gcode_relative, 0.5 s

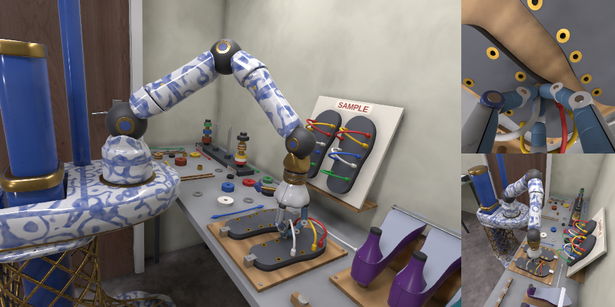R 413 -332 55, 1 -1 -100, 96 27 0, 5, tips 0 -10 146, 9 5 147, -9 6 146. Base. Camera -55 -769 451, 50 82 -29, 86 -49 9

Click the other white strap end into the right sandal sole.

G91 G1 X-0.3 Y0.4 Z3.7 A0.0 B0.0 C0.0 S0.0
M100 (thumb) 0.0 -0.5 -0.4
M100 (index) 0.0 0.2 -1.2
M100 (middle) -0.1 0.3 0.0
